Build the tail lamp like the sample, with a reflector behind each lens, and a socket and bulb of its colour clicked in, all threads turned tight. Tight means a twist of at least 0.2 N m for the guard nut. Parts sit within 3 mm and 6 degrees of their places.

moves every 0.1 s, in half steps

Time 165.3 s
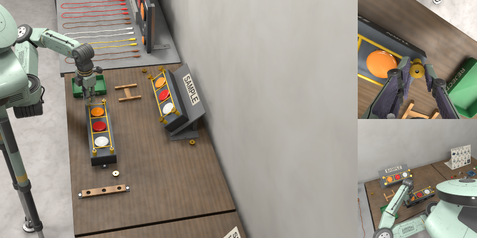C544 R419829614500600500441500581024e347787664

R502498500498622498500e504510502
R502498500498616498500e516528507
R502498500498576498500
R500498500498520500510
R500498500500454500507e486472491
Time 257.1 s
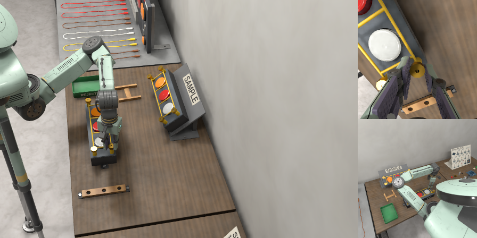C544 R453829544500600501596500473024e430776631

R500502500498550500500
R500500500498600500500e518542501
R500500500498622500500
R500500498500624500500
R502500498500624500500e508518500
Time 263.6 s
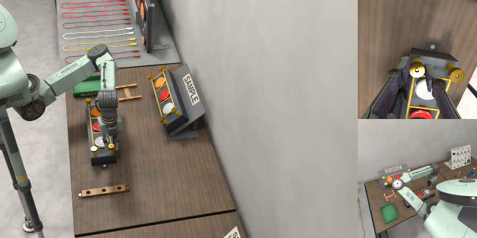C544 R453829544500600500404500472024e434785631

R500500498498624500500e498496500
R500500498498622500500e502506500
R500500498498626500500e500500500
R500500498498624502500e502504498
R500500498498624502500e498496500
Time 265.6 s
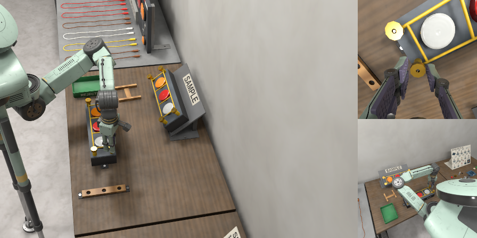C544 R453829544500600500516500599031e430777631

R500500500500376500500e500502500
R500500500500376500500
R500500500500374500500e500500502
R500500500500376500500e502504500
R500500498500374500500e500500500
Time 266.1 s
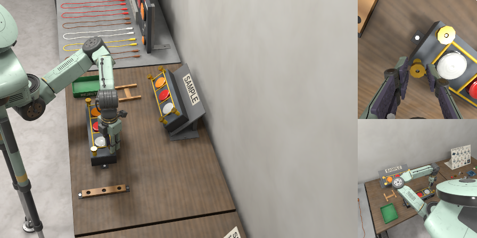C544 R453829544500600500418500557031e430777631

R500500500500376500500e500500500
R500500500500374502500e502504500
R500500500500376502500e502504500
R500500500502376500500e502504500
R500500500502376500500e500496498
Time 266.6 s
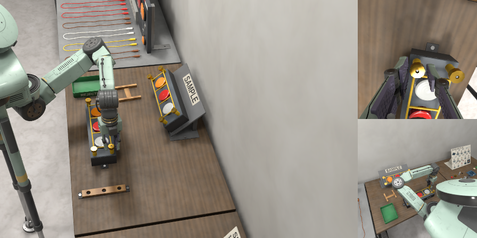C544 R453829544500600500413500450031e430777631

R500500500500376500500e500500500
R500500500500374500500e496494500
R500500500500374500500e500500500
R500500500500374500500e504508500
R500500500500378500500e500500500
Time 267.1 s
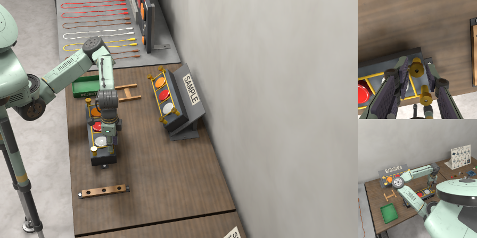C544 R453829544500600500507500400031e430777631

R500500500500376500500e502502498
R500498500502374500500e500496498
R500500500500374500500e502502498
R502502500500384500500
R500500500500426500500
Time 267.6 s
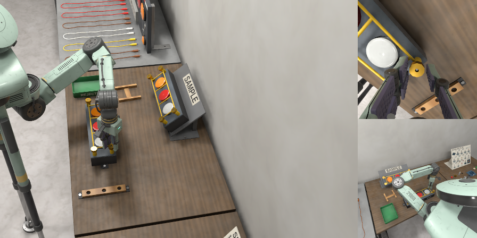C544 R453829544500600500592500461031e429776631

R500500500500478500485
R500500500500546500500
R500500500500596500500
R500500500500620500500e524552499
R500500500500624500500
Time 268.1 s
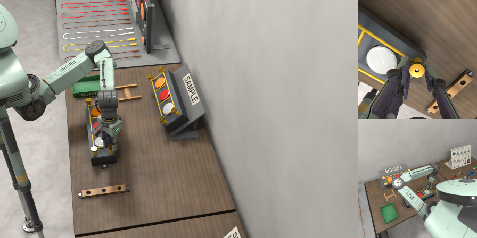C544 R453829544500600500567500426024e432782631

R500500500500626500500e512528497
R500500500498622500500e504512498
R500500500498622500500e496494502
R500500500500626500500e502504500
R500500500500624500500e500498498
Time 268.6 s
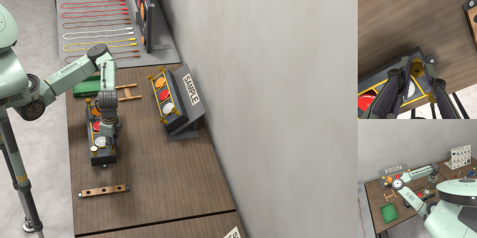C544 R453829544500600500461500408024e434786631

R500500498498622500500e500500498
R500500498498624500500e496494502
R502500498498624500500e502504498
R502500498498626500500e502504498
R502500498498626500500e498496500
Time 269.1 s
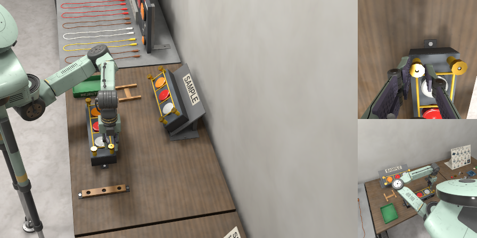C544 R453829544500600500400500494024e434786631

R500500498498626500500e500502500
R500500498498626500500e498496500
R500500498498622500500e502504498
R500498498498622500500e502502496
R500498498498628500500e504508496
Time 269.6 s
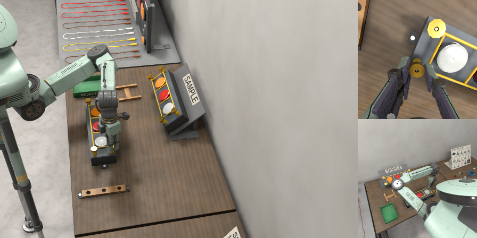C544 R453829544500600500451500587024e434786631

R500498498498626500500e500496496
R500498498498626500500e504506496
R500498498498624500500e500498498
R500498498498626500500e506512496
R500498498498618500500
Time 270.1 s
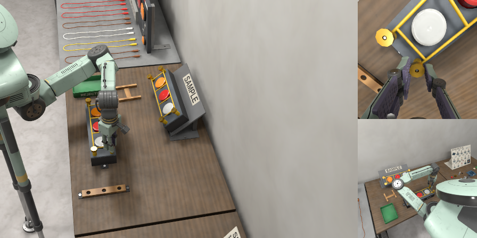C544 R453829544500600500557500582024e434786630

R500498498500576502500e514528493
R500498498500522502510
R500498498500454500507e492480504
R498500500500404500500e482462509
R498500502500380500500
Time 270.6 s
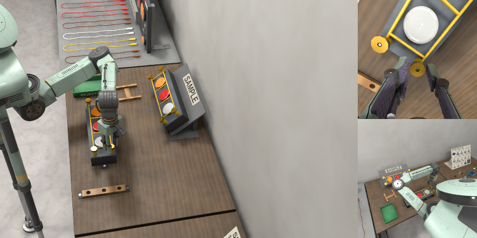C544 R453829544500600501557500582031e434786630

R500500500500376500500e476450507
R500500500500374500500e472442503
R500500500500376500500e484470503
R500500500500376500500e492488502
R500500500500378500500e500502502
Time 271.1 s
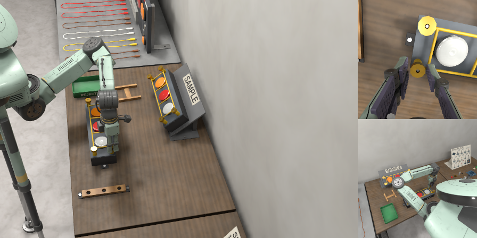C544 R453829544500600500450500587031e430776631

R500500500500378500500e500502500
R500500500500376500500e498498500
R500500500500374500500e500500500
R500498500500376500500e502502500
R500500500500378500500e504506498
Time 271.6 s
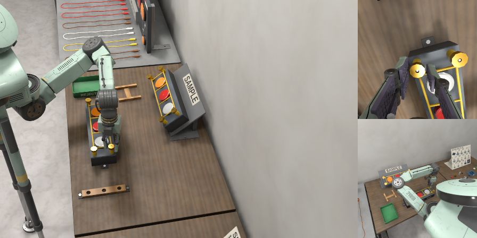C544 R453829544500600499400500494031e430777631

R500500500502374502500e504504498
R500500500500376502500e498496498
R500500500500374500500e500500500
R500500500502376500500e498496500
R500500498500376500500e502500498
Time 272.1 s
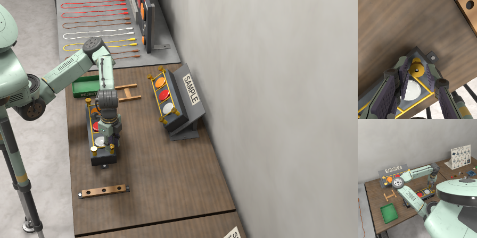C544 R453829544500600500462500408031e430776631

R500500500500374500500e498498500
R500500500500376500500e500498500
R500500500502376500500e504504498
R500500500500378500500e502504498
R500500500500376500500e500502500
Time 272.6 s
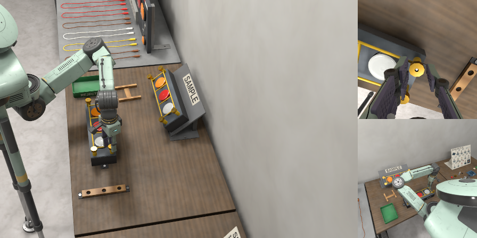C544 R453829544500600500567500426031e430777631

R500500502500382500500
R500500500500426500500
R500500500500472500500
hold
hold
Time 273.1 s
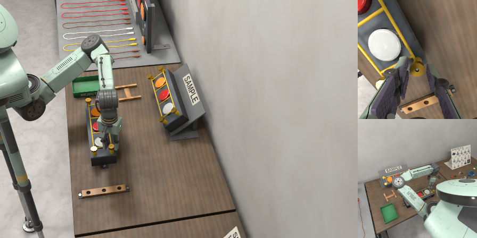C544 R453829544500600500596500473031e429774631

R500500500500550500485
R500500500500600500500
R500500500500622500500
R500500500500622500500e522548497
R500500498500624500500e510520498
